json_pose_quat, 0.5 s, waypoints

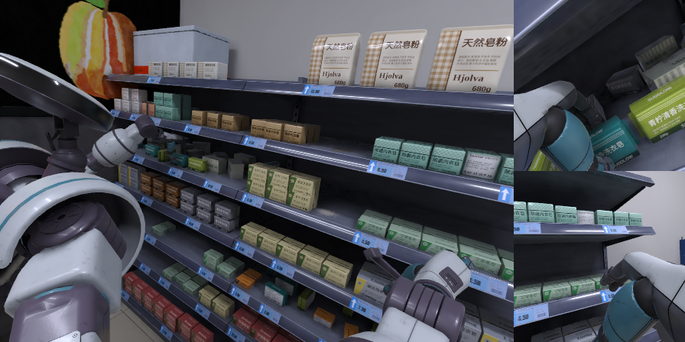R 530 -727 1165, 73 26 -63, 63 -60 49, 119, tips 21 -14 152, 30 130 154, 6 130 155. L 795 413 1169, 36 2 -93, -93 -8 -36, 43, tips 21 -25 153, 30 -89 155, 6 -89 154. Base. Camera -99 -693 1501, 80 54 -26, 58 -81 10
{"right": {"position": [0.530, -0.727, 1.165], "rotation": [0.072, 0.788, 0.440, 0.425], "gripper": 0.119, "thumb": [0.021, -0.014, 0.152], "index": [0.030, 0.130, 0.154], "middle": [0.006, 0.130, 0.155]}, "left": {"position": [0.795, 0.413, 1.169], "rotation": [0.131, -0.723, 0.666, -0.125], "gripper": 0.043, "thumb": [0.021, -0.025, 0.153], "index": [0.030, -0.089, 0.155], "middle": [0.006, -0.089, 0.154]}, "base": [0.000, 0.000, 0.000]}

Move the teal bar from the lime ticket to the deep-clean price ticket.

{"left": {"position": [0.794, 0.413, 1.169], "gripper": 0.026, "thumb": [0.022, -0.041, 0.150], "index": [0.030, -0.080, 0.153], "middle": [0.006, -0.085, 0.153]}}
